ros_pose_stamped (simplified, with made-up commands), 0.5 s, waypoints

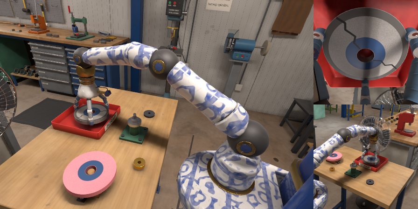R 680 -21 48, 0 1 -100, 36 93 0, 142, tips 0 -80 146, 69 38 146, -69 38 146. Base. Camera 192 469 503, 29 -80 -52, -92 -38 8
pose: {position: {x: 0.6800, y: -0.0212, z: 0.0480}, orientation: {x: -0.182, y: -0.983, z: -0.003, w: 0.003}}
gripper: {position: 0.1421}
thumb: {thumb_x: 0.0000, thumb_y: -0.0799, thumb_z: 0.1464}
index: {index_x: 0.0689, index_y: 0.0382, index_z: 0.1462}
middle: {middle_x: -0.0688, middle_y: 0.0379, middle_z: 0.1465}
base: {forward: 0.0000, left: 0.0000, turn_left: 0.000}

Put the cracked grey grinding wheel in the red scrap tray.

pose: {position: {x: 0.6795, y: -0.0213, z: 0.0181}, orientation: {x: -0.183, y: -0.983, z: -0.003, w: 0.002}}
gripper: {position: 0.1270}
thumb: {thumb_x: 0.0000, thumb_y: -0.0555, thumb_z: 0.1512}
index: {index_x: 0.0280, index_y: 0.0184, index_z: 0.1503}
middle: {middle_x: -0.0287, middle_y: 0.0178, middle_z: 0.1505}
base: {forward: -0.0001, left: 0.0001, turn_left: 0.000}
